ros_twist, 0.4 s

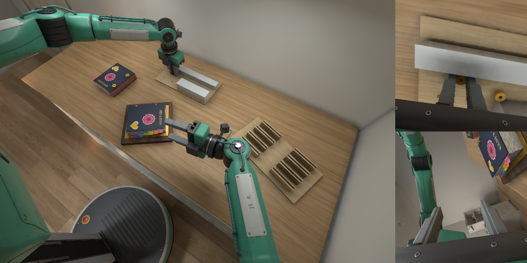R 476 -73 169, -32 94 -9, -12 -14 -98, 60. L 737 235 21, 0 0 -100, 19 -98 0, 16. Base. Camera 344 -337 659, 33 36 -87, 70 -71 -3

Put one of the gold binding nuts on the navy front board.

right_twist: {linear: {x: 0.000, y: 0.000, z: 0.000}, angular: {x: 0.00, y: 0.00, z: 0.00}}
right_gripper: {position: 0.060}
left_twist: {linear: {x: 0.000, y: 0.000, z: 0.017}, angular: {x: -0.01, y: 0.00, z: 0.00}}
left_gripper: {position: 0.013}
cmd_vel: {linear: {x: 0.000, y: 0.000}, angular: {z: 0.000}}
